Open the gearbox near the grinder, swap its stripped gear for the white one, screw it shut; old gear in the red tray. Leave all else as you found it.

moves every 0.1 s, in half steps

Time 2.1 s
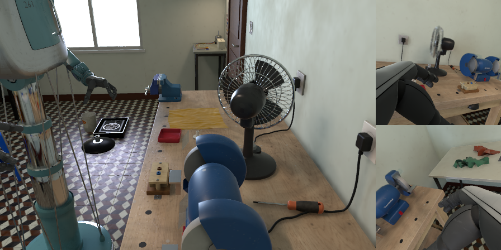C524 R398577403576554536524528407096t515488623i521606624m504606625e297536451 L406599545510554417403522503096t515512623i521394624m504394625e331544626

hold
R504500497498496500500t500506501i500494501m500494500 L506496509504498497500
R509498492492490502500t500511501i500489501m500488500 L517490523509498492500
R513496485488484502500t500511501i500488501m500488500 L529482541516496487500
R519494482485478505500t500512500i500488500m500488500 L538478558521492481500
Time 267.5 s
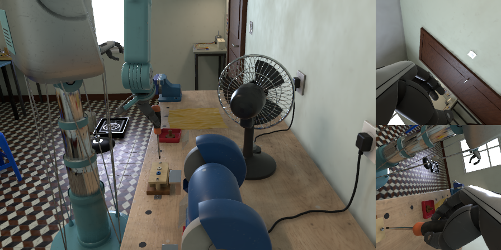C524 R472591465540589524454496589022t516529624i521565625m505566625e465482459 L404579673543565563456575452031t515476624i521430626m504430625e324529670

hold
hold
Rt499518494
hold
hold
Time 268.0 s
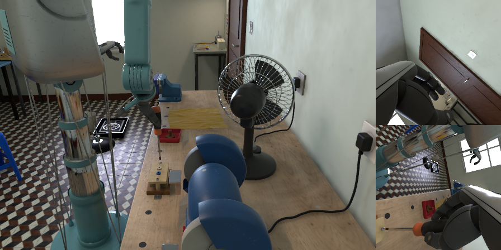C524 R472591465540589524454496589022t515529624i521565625m505567625e465483458 L404579673543565563456575452031t515476624i521430626m504430625e324529670

R500500502498500500500
R500500502498500498500
R500504502498500498500
R500508502
R500512500
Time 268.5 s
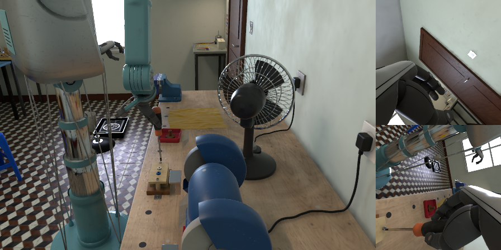C524 R472593466540589523454498589022t515529624i521565625m505567625e465483458 L404579673543565563456575452031t515476624i521430626m504430625e324529670

R500514498500502500500
R500510500500508500500
R500506502500516500500
R499506504500538500500t503518495
R499506506500562500500
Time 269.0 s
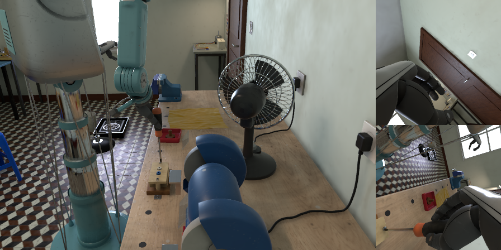C524 R472593466543588517468498595022t513529624i521564625m504567625e464483457 L404579673543565563456575452031t515476624i521430626m504430625e324529670

R500506508500582500500
R500506510500594500500
R502506510500600502500t505518495
R506506509500602502500
R507506507500604500500
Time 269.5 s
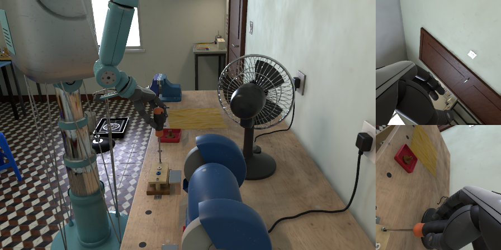C524 R473593468542588480549497587022t513528624i521564625m504567625e462482456 L403579673543565563456575452031t515476624i521430626m504430625e324529670

R507506507500604500500
R507506505500602502500
R509506504500602502500
R511506502500602502500
R508506500500602502500t506519495
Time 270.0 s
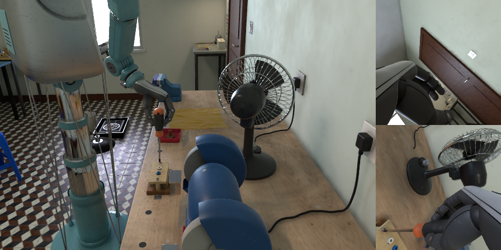C524 R475593468503589454600497501022t513528624i521564625m504567625e459489453 L404579673543565563456575452031t515476624i521430626m504430625e324529670

R509506496500602502500
R509508494500602500500
R509508494500602500500
R507506493500600502500
R504506491502588502500
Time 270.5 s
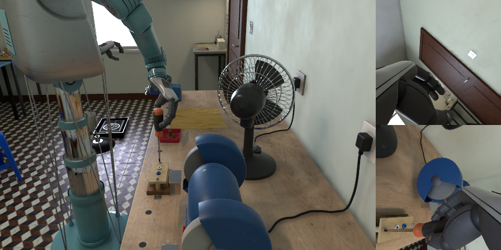C524 R476593468465589470561497421022t514529624i521564625m504567625e458500453 L404579673543565563456575452031t515476624i521430626m504430625e324529670

R503506493502570500500e495530503
R499494496500540500500
R495484497500510500500
R498480500498480500500
R497484507498452500500
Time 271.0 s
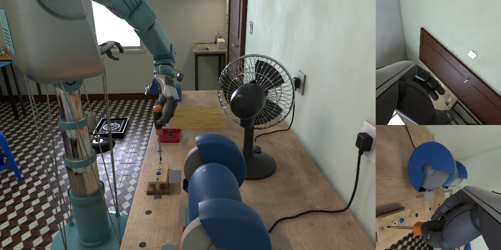C524 R476591467461589475550497414022t518529624i521565625m505566625e458500453 L404579673543565563456575452031t515476624i521430626m504430625e324528670

R493492507500422500500
R491496508500400500500
R487498507500390500500
R487500507500388500500t500519494i499488496
R487500505500388500500
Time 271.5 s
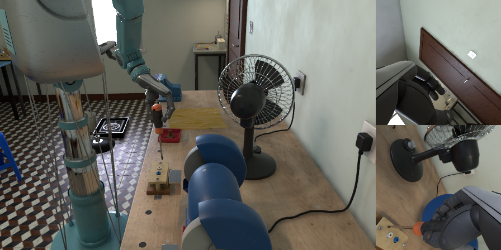C524 R475590468499588453600497491022t518529624i520565625m505566625e460488454 L404579673543565563456575452031t515476624i521430626m504430625e324528670

R486498501500388500500
R487498497502388500500
R489500494500388500500
R490500492500388500500
R494500489500388500500t499518494
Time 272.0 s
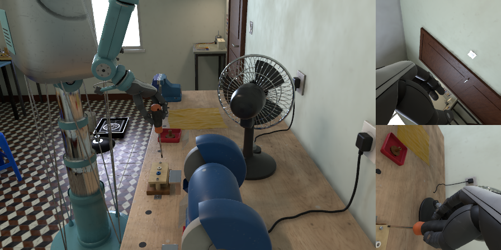C524 R473590468540588475557497582022t517529624i520565625m504566625e463480457 L404579673543565563456575452031t515476624i521430626m504430625e324528670

R495500487500388500500e513498514
R499500486500390500500e515504515
R502500487500398502500e510504510
R502498489500412502500
R500498492500432500500e497502496
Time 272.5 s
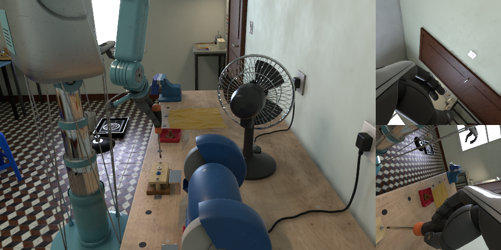C524 R472590466544589514475497597022t516528624i520565625m504566625e466481460 L404579673543565563456575452031t515476624i521430626m504430625e324529670

R501500496500452500500
R502504500500476500500
R500508500
hold
R500502500500500500500
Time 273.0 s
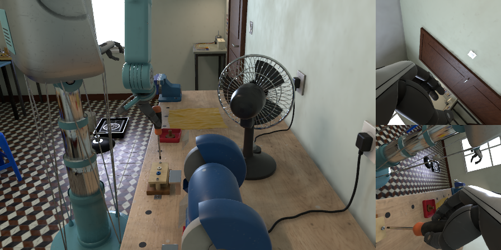C524 R473591466540589523455498589022t516528624i520565625m504566625e465482459 L404579673543565563456575452031t515476624i521430626m504430625e324528670

hold
hold
R498500500
R498502500498500498500
R498506500
R500508500
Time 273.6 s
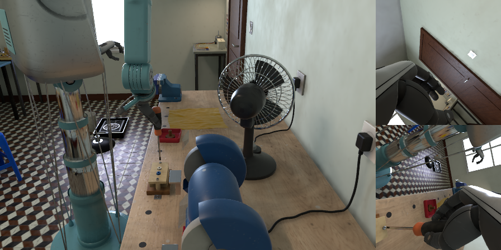C524 R472592466541589522454499589022t516528624i520565625m504566625e465482459 L404579673543565563456575452031t515476624i521430626m504430625e324528670

R500512500t499519494m500495499
R500514500500502500500
R500510500498508500500
R498504502498516500500
R499504506500538500500
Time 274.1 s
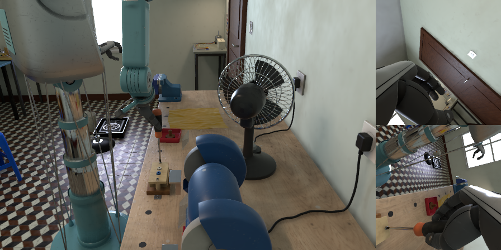C524 R472594466542589519460499592022t513529624i520565625m504567625e464483457 L403579673543565563456575452031t515476624i521430626m504430625e324528670

R499504506500562500500
R500504508500582500500t503518494m501493498
R500504510500594500500
R502504510500600500500
R504504509500602500500
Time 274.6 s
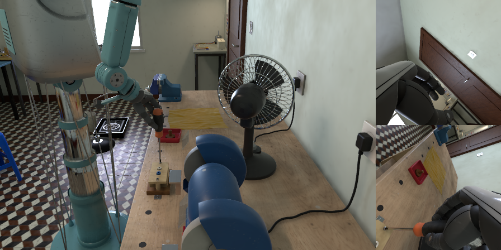C524 R473594468546589491524498597022t513528624i520564625m505567625e462482456 L403579673543565563456575452031t515476624i521430626m504430625e324528670

R506504509500602500500
R507504507500602502500
R509504504500602502500
R509504502500602502500
R509504502500602502500
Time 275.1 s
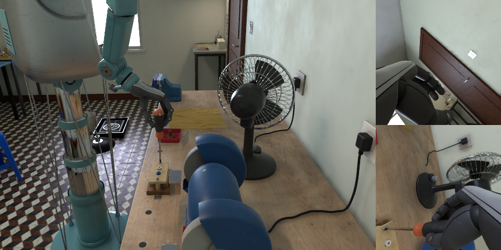C524 R474594468520589458592498538022t513528624i520564625m505567625e460487453 L404579673543565563456575452031t515476624i521430626m504430625e324528670

R510504500500602502500
R510504498500602502500t504519494i500489497
R509504494500602502500
R507504493500602502500
R507504493500600500500
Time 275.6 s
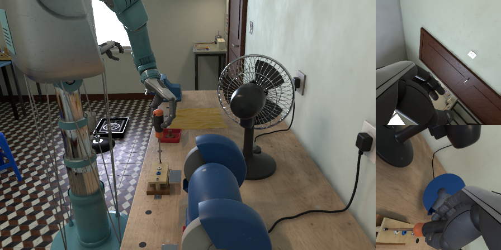C524 R476594468474589463580498440022t514529624i520565625m505567625e458497453 L404579673543565563456575452031t515476624i521430626m504430625e324528670

R505504493500588500500
R503502493500570502500
R499492496500540502500
R498480500500512500500
R499478504500480500500
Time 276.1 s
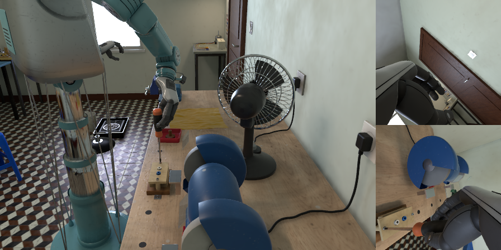C524 R476592467459589480541499409022t515529624i521565625m505567625e458500454 L404579673542565563456575452031t515476624i521430626m504430625e324528670

R497484505500452500500
R493492507500422500500
R491496508500400500500
R489498508500390500500
R487500507500388500500
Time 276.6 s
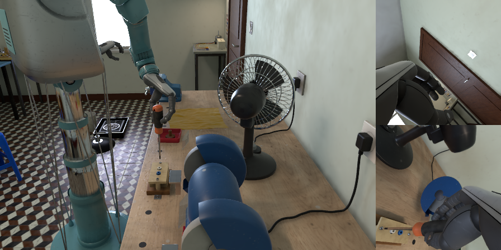C524 R475590468483589457592498461022t516529624i521565625m505567625e459490453 L404579673543565563456575452031t515476624i521430626m504430625e324528670

R487500505500388500500
R486498501500388500500e516458517
R487498497500388500500e519464521
R487500495500388500500e516474517
R490500492500388500500e513484516
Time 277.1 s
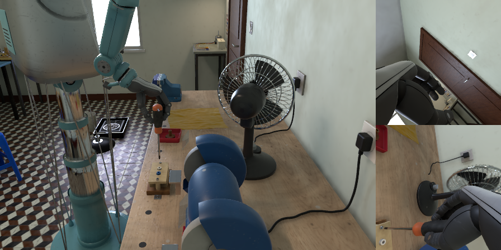C524 R473590468529588463580498560022t516529624i521565625m505567625e463480457 L404579673543565563456575452031t515476624i521430626m504430625e324528670

R491500487500388500500
R495500487500388502500
R497500486500388502500
R499500486500398500500
R502500487500414500500
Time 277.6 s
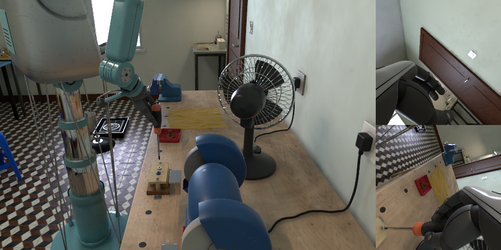C524 R472590466546589505491499600022t516529624i521565625m505567625e465480459 L404579673543565563456575452031t515476624i521430626m504430625e324528670

R502498491500434500500
R503500495500452500500t502518495m499493497
R502504498500474500500
R500508500
hold
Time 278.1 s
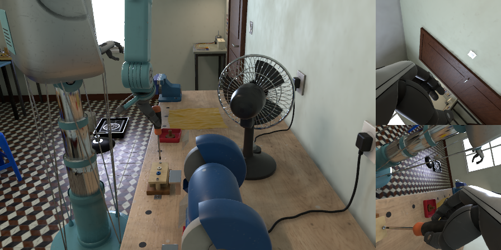C524 R472591466541589522455499589022t516529624i520565625m504566625e465482459 L404579673543565563456575452031t515476624i521430626m504430625e324528670

hold
hold
R500504502t500518494
R500510502
R500514500
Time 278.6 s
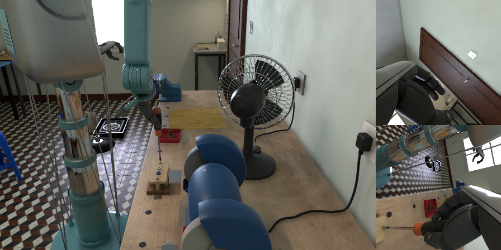C524 R472593466541589522455499589022t516529624i520565625m504566625e465483458 L404579673543565563456575452031t515476624i521430626m504430625e324528670

R500514500
R500510500500506500500
R498504500500518500500
R499504504500538500500
R500504508500560500500
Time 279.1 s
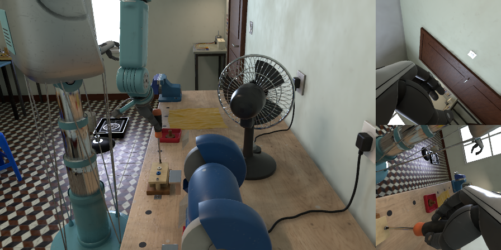C524 R472594466544588516468498595022t515529624i520565625m503567625e464484457 L404579673543565563456575452031t515476624i521430626m504430625e324528670

R500504510500582500500
R500504510500596500500
R502504510500602500500
R504504509500602500500
R506504509500602500500
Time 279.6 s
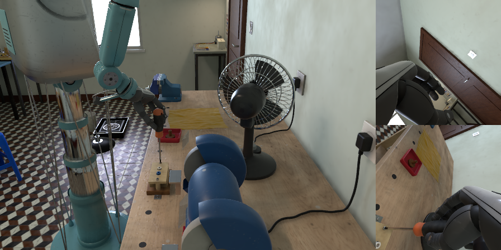C524 R473594468541588478550498587022t514529624i520565625m503567625e462483456 L403579673543565563456575452031t515476624i521430626m504430625e324529670

R507504507500602500500
R509504506500602500500
R509504504500602502500
R511504502500602502500
R510504498500602502500
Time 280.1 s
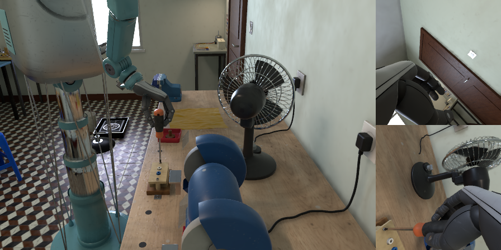C524 R475594468507588454599498510022t514529624i520565625m503567625e459489453 L404579673543565563456575452031t515476624i521430626m504430625e324529670

R509504496500602502500
R509504496500602500500
R509504494500602500500
R507504493500600502500
R505504493500588502500e493542504
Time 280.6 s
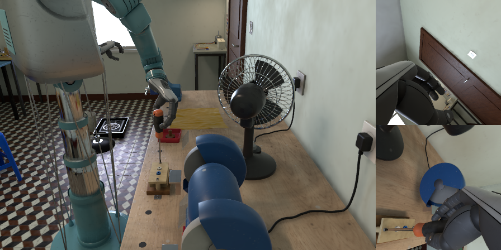C524 R476594467467589467568498426022t514529624i520565625m503567625e458500453 L404579673543565563456575452031t515476624i521430626m504430625e324528670

R503502493500570500500
R497490495500540500500
R498480500500510500500
R498478502500480500500
R497484505500452500500
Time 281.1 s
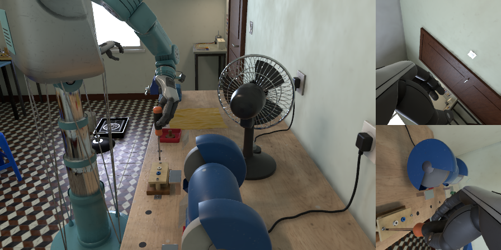C524 R476591467460589477546498411022t515529624i520565625m503567625e458500453 L404579673542565563456575452031t515476624i521430626m504430625e324528670

R493492507498422500500
R489496508498400500500
R487498509500390502500
R487500507500388502500
R487500505500388500500
